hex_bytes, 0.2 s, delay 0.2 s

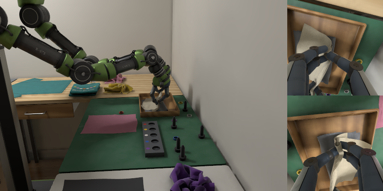R 73 453 1198, -9 100 -1, -100 -9 -4, 0, tips 0 2 142, 12 15 145, -12 13 146. L 100 442 1347, 0 100 0, 99 0 16, 0, tips 0 -10 139, 12 -24 145, -12 -22 145. Base. Camera 509, -1 33 94, 100 2 0

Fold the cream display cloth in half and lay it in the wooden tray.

8017B8817800800800FFF8008008008008008008008008007F585583B80B80081DFFF800800800800800800800800800800800800
